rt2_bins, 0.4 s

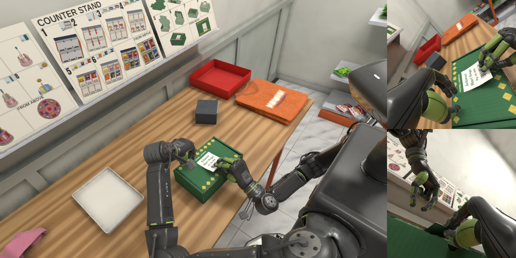R 421 28 103, 96 2 -28, 28 -11 95, 0, tips 15 39 124, 23 48 125, 6 50 125, -10 43 56, -22 42 51. L 504 105 136, 4 -14 -99, -26 96 -15, 20, tips 15 -29 125, 23 -64 125, 6 -64 125, -10 -41 66, -21 -39 60. Base. Camera 94 445 816, 53 -49 -70, -72 -69 -6

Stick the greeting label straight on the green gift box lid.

0 128 126 125 128 128 128 254 128 126 129 128 129 129 128 128 128 128 128 128 128 128 128 136 68 111 128 129 129 201 128 128 128 128 128 128 128 128 128 128 128 128 128 128 128 128 128 128
